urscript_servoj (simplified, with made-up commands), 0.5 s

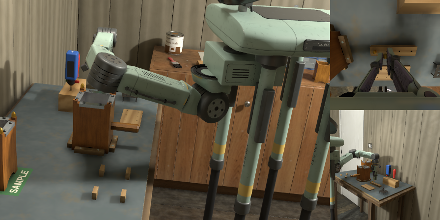R joints -16 108 82 117 71 89 -86, 526 -299 89, 0 0 -100, -26 -97 0, 9. Torso joints 618. Base. Camera 743 1423 816, -24 -89 -39, -97 21 10
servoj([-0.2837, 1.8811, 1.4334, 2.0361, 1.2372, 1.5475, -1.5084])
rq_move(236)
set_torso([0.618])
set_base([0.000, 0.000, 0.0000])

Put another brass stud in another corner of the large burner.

servoj([-0.4463, 1.9605, 1.2150, 1.9492, 1.0742, 1.7295, -1.3524])
rq_move(255)
